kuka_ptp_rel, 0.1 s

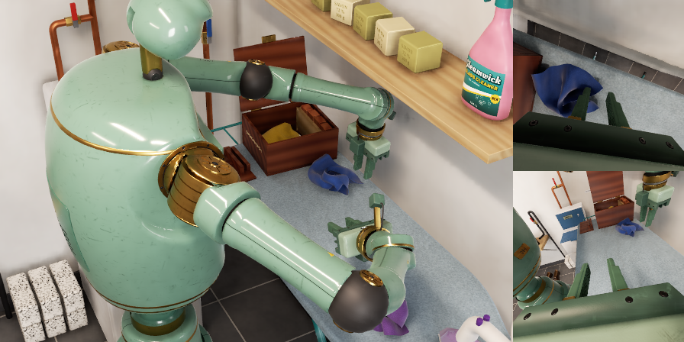R joints 70 66 -96 110 -38 43 -110, 383 -143 1017, 1 93 -37, 100 -2 -1, 32. L joints 77 3 -80 41 98 -104 80, 594 108 939, 2 13 -99, 17 -98 -12, 30. Torso joints 402. Base. Camera -268 -1173 2016, 33 75 -58, 91 -41 -1

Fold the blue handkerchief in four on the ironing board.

R: PTP_REL {A1 0.03, A2 -0.02, A3 -0.02, A4 0.03, A5 -0.03, A6 -0.06, A7 0.08}
L: PTP_REL {A1 -0.16, A2 -0.32, A3 -0.50, A4 0.30, A5 -0.90, A6 -0.19, A7 -2.52}
